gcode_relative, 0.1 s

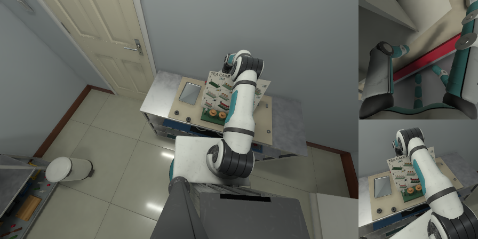R 735 -124 76, 0 0 -100, 97 -22 0, 72, tips 0 -44 147, 112 -37 130, 26 35 147, -26 36 147, -111 -36 131. Base. Camera 3 189 920, 40 2 -92, 6 -100 0

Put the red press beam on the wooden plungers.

G91 G1 X-0.9 Y-5.1 Z-3.0 A0.1 B0.0 C-0.2 S72.2
